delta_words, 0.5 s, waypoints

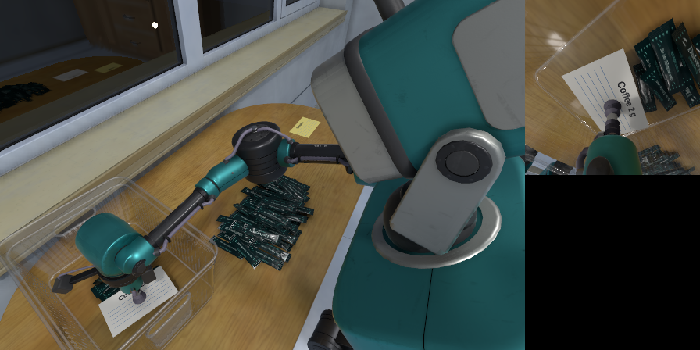R -227 553 259, 0 100 -1, -53 1 85, 0. Camera 591, 1 67 75, 100 -2 0

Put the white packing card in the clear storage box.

R right 3 down 32 tipaway 0
